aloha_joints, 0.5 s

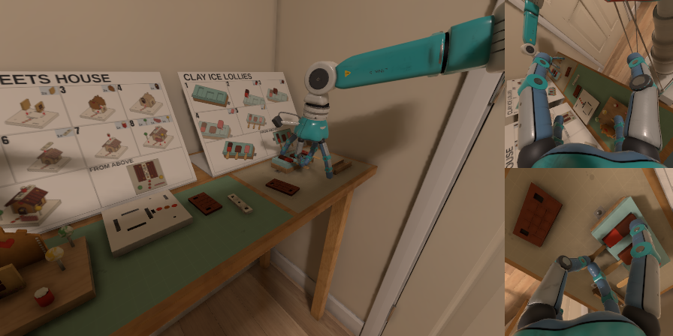R joints 53 69 -60 83 -99 72 -73, 513 -439 40, 12 2 -99, 15 -99 0, 0, tips 0 -6 122, 76 0 122, 0 7 122, -79 0 120. L joints 41 35 -10 113 -76 94 -128, 376 117 265, -19 -82 -54, -97 25 -4, 126, tips 0 73 123, 73 0 123, 0 -73 123, -73 0 123. Torso joints 439. Base. Camera 155 -49 264, 77 -48 -43, -53 -85 0
[0.718, 0.608, -0.168, 1.980, -1.322, 1.639, -2.241, 1.00, 0.000, 0.073, 0.123, 0.073, 0.000, 0.123, 0.000, -0.073, 0.123, -0.073, 0.000, 0.123, 0.925, 1.200, -1.047, 1.453, -1.724, 1.252, -1.283, 0.00, 0.000, -0.006, 0.122, 0.076, 0.000, 0.122, 0.000, 0.007, 0.122, -0.079, 0.000, 0.120, 0.439, 0.000, 0.000, 0.000]

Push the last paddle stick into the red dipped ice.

[0.718, 0.607, -0.169, 1.979, -1.323, 1.639, -2.241, 1.00, 0.000, 0.073, 0.123, 0.073, 0.000, 0.123, 0.000, -0.073, 0.123, -0.073, 0.000, 0.123, 0.948, 1.163, -1.051, 1.400, -1.727, 1.263, -1.299, 0.00, 0.000, 0.014, 0.107, 0.076, 0.000, 0.122, 0.000, -0.022, 0.098, -0.079, 0.000, 0.121, 0.439, 0.000, 0.000, 0.000]
